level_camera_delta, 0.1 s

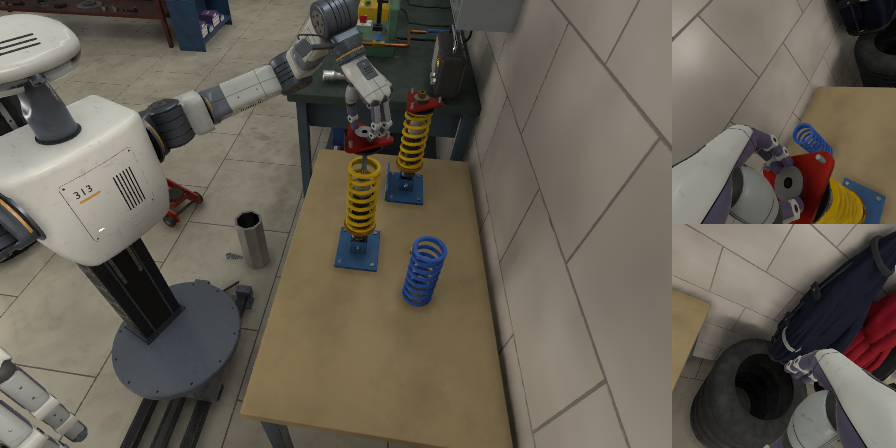R -272 346 112, 0 100 0, 86 0 -52, 96, tips 15 -12 123, 21 106 124, 4 106 125, -13 107 122, -28 104 102. L 62 435 688, 0 100 0, -73 0 69, 34, tips 15 -22 124, 24 -71 125, 6 -71 125, -10 -42 56, -22 -42 51. Base. Camera 840, 0 73 69, 100 0 0

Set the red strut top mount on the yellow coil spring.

R499500499 L504500503500500500485t503469490i498517496m500516495r500500500l501500500 B500500500
